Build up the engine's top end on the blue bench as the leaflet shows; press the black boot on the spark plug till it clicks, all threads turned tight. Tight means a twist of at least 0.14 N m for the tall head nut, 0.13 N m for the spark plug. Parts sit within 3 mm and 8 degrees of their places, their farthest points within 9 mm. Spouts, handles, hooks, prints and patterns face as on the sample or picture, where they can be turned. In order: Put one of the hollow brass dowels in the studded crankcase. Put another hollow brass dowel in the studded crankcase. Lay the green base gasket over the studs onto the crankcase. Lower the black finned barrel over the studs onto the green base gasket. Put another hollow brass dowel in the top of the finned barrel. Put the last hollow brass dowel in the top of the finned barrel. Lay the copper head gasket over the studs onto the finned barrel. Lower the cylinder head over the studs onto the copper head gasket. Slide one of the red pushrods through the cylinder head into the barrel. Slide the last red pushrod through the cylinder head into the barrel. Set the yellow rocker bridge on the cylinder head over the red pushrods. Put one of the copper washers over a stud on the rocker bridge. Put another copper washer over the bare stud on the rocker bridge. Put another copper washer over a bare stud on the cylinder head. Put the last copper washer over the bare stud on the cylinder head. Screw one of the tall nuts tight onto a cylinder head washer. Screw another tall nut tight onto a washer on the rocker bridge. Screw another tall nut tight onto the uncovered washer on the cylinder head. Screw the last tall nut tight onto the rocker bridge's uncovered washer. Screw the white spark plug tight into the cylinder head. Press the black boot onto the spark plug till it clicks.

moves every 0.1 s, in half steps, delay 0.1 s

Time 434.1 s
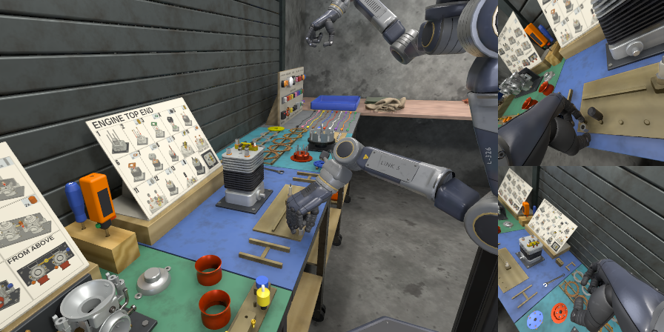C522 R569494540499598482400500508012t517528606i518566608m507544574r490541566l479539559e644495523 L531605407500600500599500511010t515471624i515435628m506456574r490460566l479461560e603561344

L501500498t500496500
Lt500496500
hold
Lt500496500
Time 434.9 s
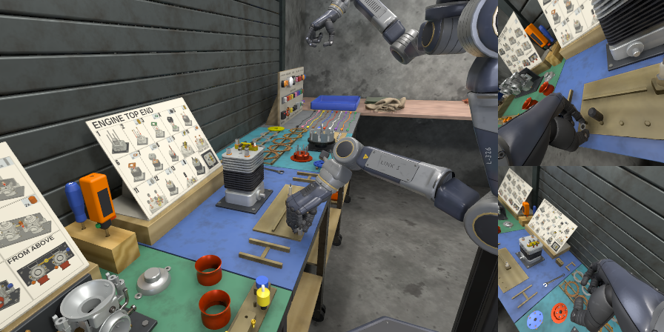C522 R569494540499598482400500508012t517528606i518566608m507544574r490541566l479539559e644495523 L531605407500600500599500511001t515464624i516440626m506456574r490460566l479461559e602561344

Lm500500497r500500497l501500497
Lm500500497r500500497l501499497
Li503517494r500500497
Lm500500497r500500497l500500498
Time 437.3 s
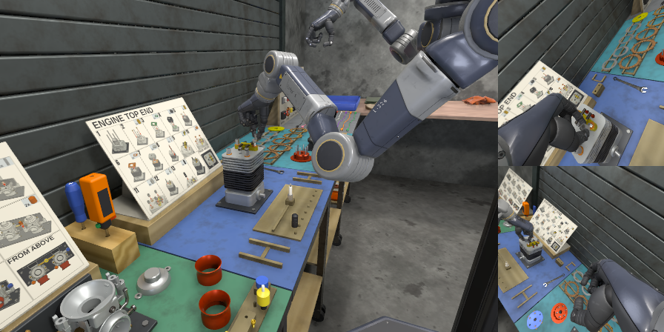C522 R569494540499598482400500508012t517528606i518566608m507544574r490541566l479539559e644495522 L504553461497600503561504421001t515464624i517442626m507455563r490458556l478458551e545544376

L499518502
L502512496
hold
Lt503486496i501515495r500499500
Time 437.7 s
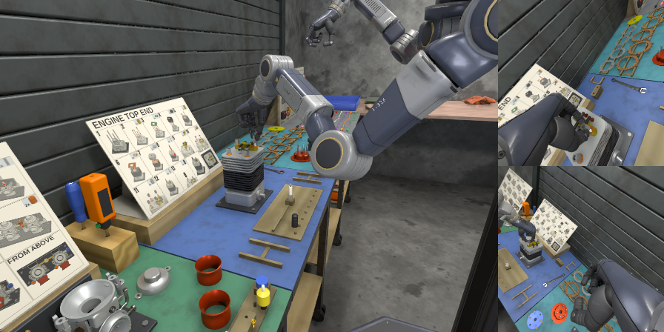C522 R569493540499598482400500508012t517528606i518566608m507544574r490541566l479539559e645495522 L503556463497600504559505419001t515464624i517442626m507455563r490458556l478458551e545544376

hold
hold
hold
L499502497
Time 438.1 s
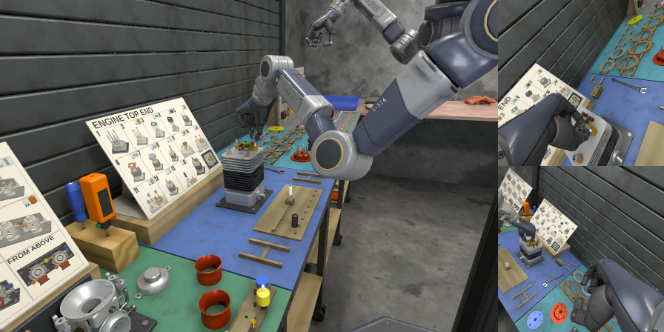C522 R569494540499598482400500508012t517528606i518566608m507544574r490541566l479539559e644495522 L503556463497600504559505420001t516464624i516441626m507455563r490457556l478458551e545544376

L499506497
L501508498
L502508496
L502510496
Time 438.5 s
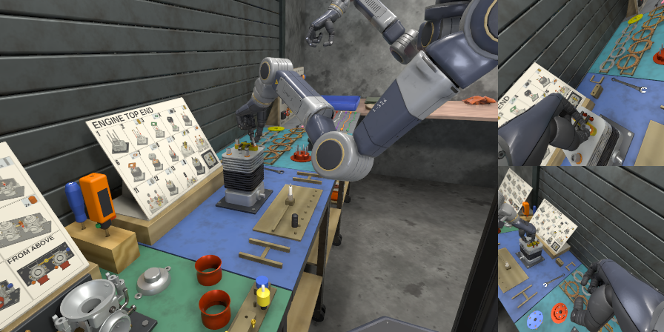C522 R569494540499598482400500508012t517528606i518566608m507544574r490541566l479539559e644495523 L503557463497600504559505420001t516464624i516441626m507455563r490457556l478458551e545544376

L501510498
L501506498
hold
hold
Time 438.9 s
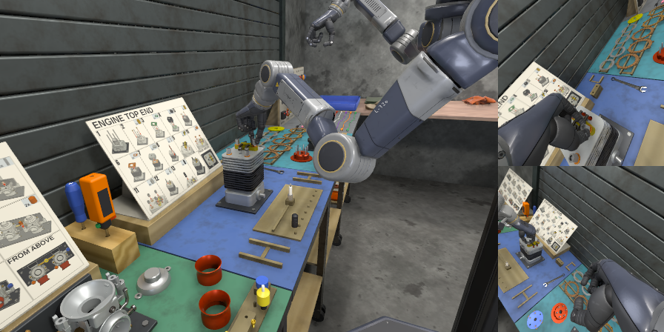C522 R569493540499598482400500508012t517528606i518566608m507544574r490541566l479539559e644495523 L503559463497600504559505420001t516464624i516442626m507455563r490457556l478458551e546545376

L501500498495500496500t501490497i502511496
L499498497492500494500t500497499i500504499
L497498496t500501500i500499500
L495498491498502499500t500502500i500498500
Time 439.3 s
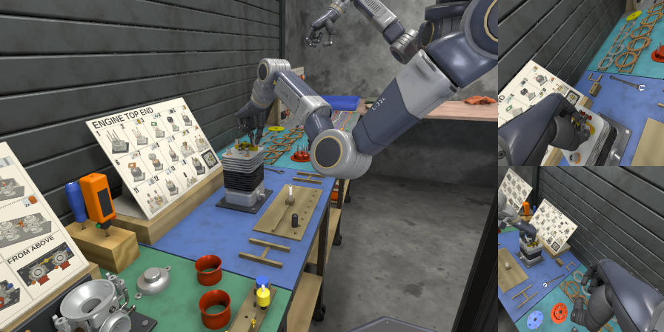C522 R568494540499598482400500508012t517528606i518566608m507544574r490541566l479539559e644495523 L503559463500600500559500419002t516465624i516441626m507455563r490457556l478458551e545543377

L492498476t500503500i499496500
L496498467500502500500t500504500i500496500
L524498492500504500500t499503500i499496499m500502503r500502503l501502503
L546500524i500498499m500501503r500503504l500501503
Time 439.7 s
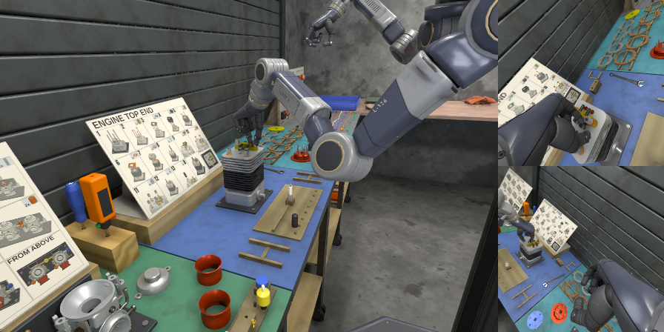C522 R568494540499598482400500508012t517528606i518566608m507544574r490541566l479539559e644495523 L502559459500600500558500418008t516469624i515437626m507455563r490457556l478458551e545544375

L529498545500504500500m500501507r500502507l501502505
L496498545i501508499m500500504l500501503
L460498510502504501500r500500504l500500502
L449500471i500502500m499500502l500500502
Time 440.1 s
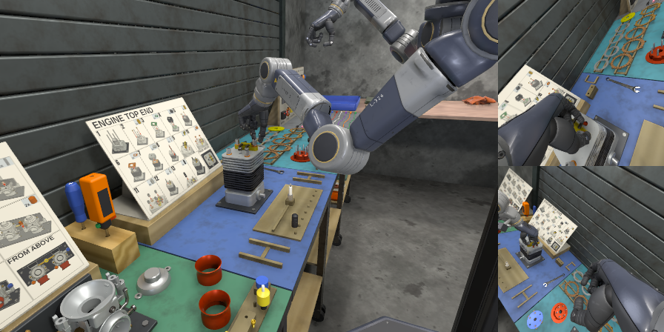C522 R569494541499598482400500508012t517528606i518566608m507544574r490541566l479539559e645495522 L504559467500600499556500417009t516470624i515436626m507456569r490460563l478460556e544542380

L471498449502502501500t497499500r500500502
L503500448t491496499m500500502r500500502
L540500486501502498500t495497499m500500502l501500501
L555498524500504500500t499499500m500500502
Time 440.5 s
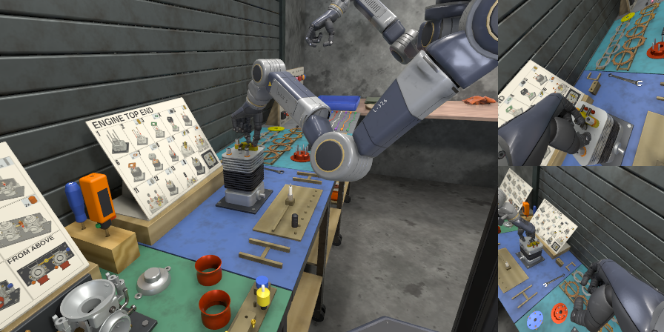C522 R568493540499598482400500507012t517528606i518566608m507544574r490541566l479539559e644495523 L501559459500600501555501416008t515470625i515437625m506457571r490460565l478460558e544544375

L532498544i500501500m500500502l500500501
L503500546498504499500i501507499m500500502
L462496511500502500500l500501501
L447498472502504501500i500501500
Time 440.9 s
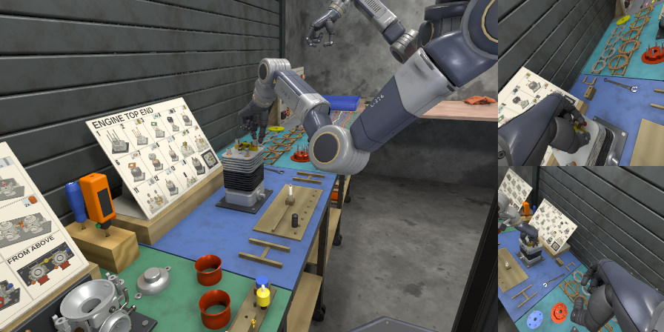C522 R569494541498598482400500508012t517528606i518566608m507544574r490541566l479539559e645495522 L504559467500600499553500415008t515470625i515437626m506457573r490460566l478460559e544542379

L469500450
L500500449500502500500t491496499i500499500e502516468
L539500483t496497499
L555498520500502500500
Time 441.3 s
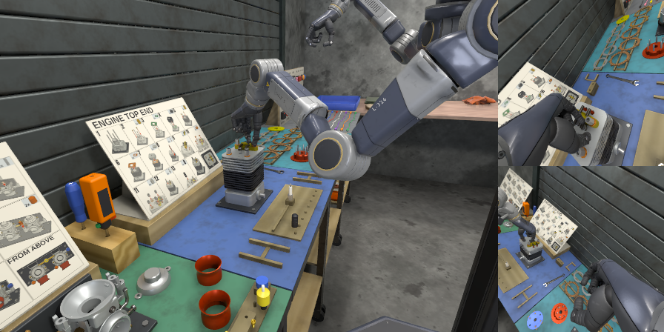C522 R568493540499598482400500507012t517528606i518566608m507544574r490541566l479539559e644495523 L501559459500600500551500414008t515470625i515437626m506457574r490460566l478461559e543543375

L533498542500504500500t501500500
L504500546i501507499
L464498511500504500500
L446498474i500501500
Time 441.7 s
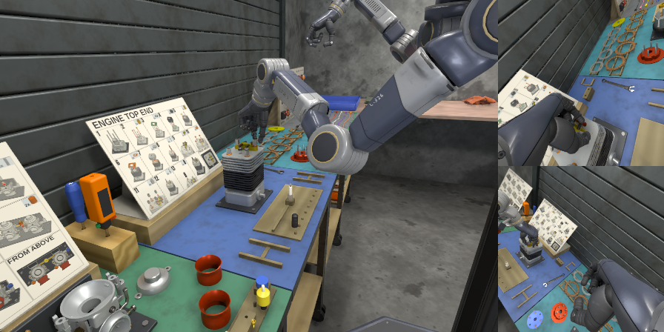C522 R569494541498598482400500508012t517528606i518566608m507544574r490541566l479539559e645495522 L505559467500600500549500413008t515470625i515436626m506457574r490460566l478461559e543542379

L466498451502502501500t497499500
L498500448t491497499
L538502481500502500500t495497499
L556500518500504500500
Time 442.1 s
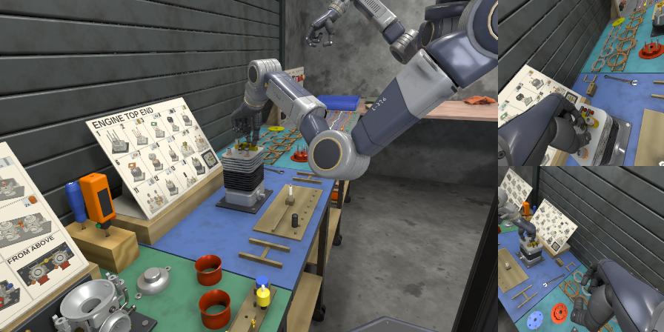C522 R568493540499598482400500507012t517528606i518566608m507544574r490541566l479539559e644495523 L501559459500600501548500412008t515470625i515437626m506457574r490460566l478461559e543543374

L536498541t499500500
L507500545498504499500t501500500i501507498
L463496513500502500500i500502499
L445498476
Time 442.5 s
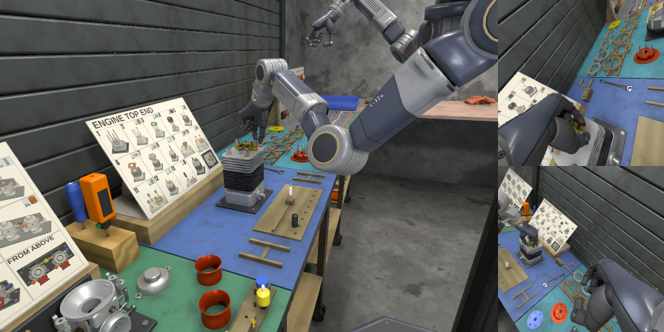C522 R569494541498598482400500508012t517528606i518566608m507544574r490541566l479539559e645495522 L505559467500600500545500411008t515469624i515437625m506457574r490460566l478461559e543542378

L465498452502502501500t497499500
L496500447
L536502480500504500500t494497499
L557500516t499499499
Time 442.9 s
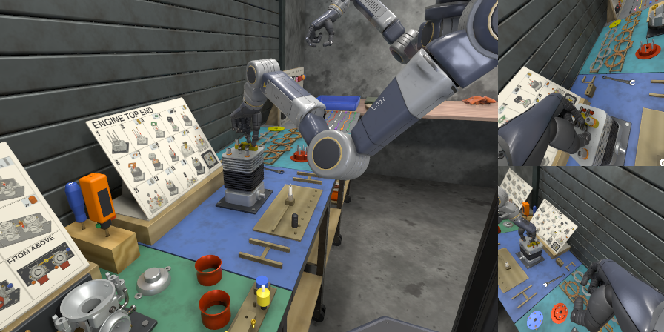C522 R568493540499598482400500507012t517528606i518566608m507544574r490541566l479539559e644495523 L501559459500600501544500410008t515470625i515437625m506457574r490460566l478461559e543543374

L538498540500504500500
L509500546t501501500i501507499
L464496514500504500500i500502500
L444498478
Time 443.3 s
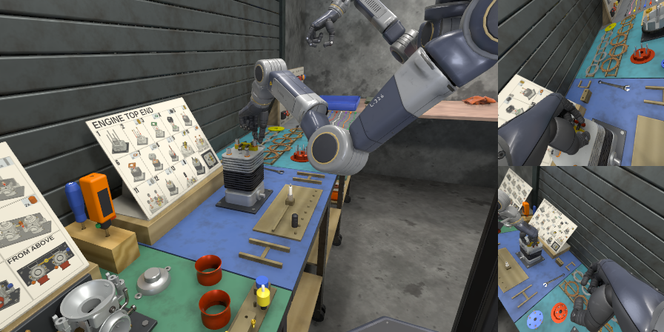C522 R569494541498598482400500508012t517528606i518566608m507544574r490541566l479539559e645495522 L505559467500600500542500409008t515469624i515437625m506457574r490460566l478461559e543542378

L462498453
L494500448502502501500t491496500
L537502478t495497500
L558498514500502500500t499499500
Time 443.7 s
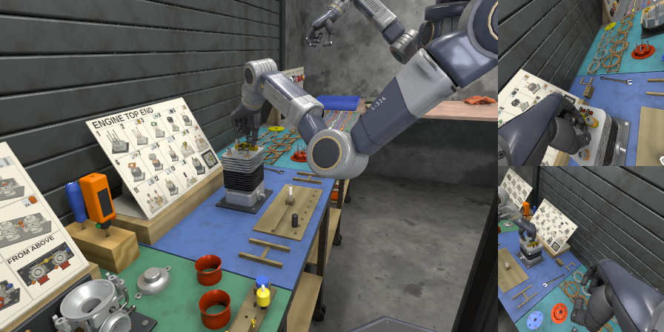C522 R568493540499598482400500507012t517528606i518566608m507544574r490541566l479539559e644495523 L501559459500600501540500408009t515470625i515437626m506457574r490460566l478461559e542542375

L539498539500504500500
L512500545498506499500i501507499
L464496516
L442498481500502500500i500501500e474480494
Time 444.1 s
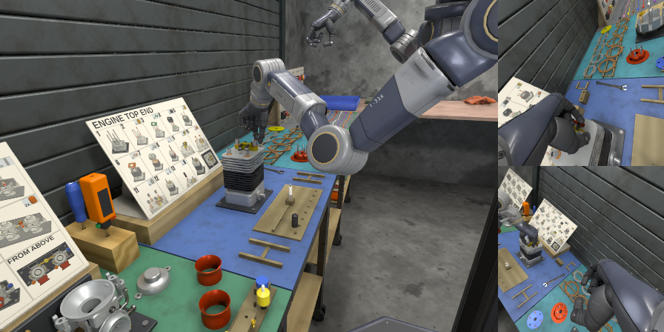C522 R569494541498598482400500508012t517528606i518566608m507544574r490541566l479539559e645495522 L505559467500600500538500407008t515470624i515437626m506457574r490460566l478461559e543542378

L462500455502502501500
L492500447502502501500
L535500477t495497499
L559500511500504500500t499499500
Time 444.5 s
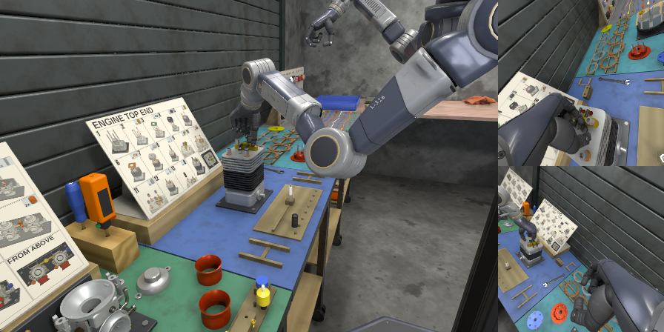C522 R568493540499598482400500507012t517528606i518566608m507544574r490541566l479539559e644495523 L500559459501600500537500407009t515470625i515437626m506457574r490460566l478461559e541542374

L542498538i500501499
L515500547498506499500t501500500i501507498
L465496517
L443498484500502500500
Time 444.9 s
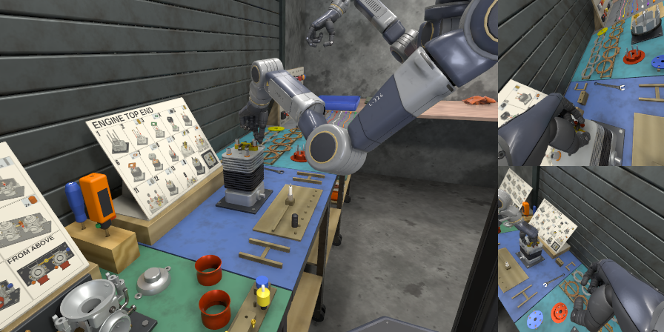C522 R569494541498598482400500508012t517528606i518566608m507544574r490541566l479539559e645495522 L505559467500600500534500406008t515470625i515437625m506457574r490460566l478461559e542541378

L461500457502502501500
L487500447t491498500
L532502475500504500500t494497499i500499500
L558500508t498499500
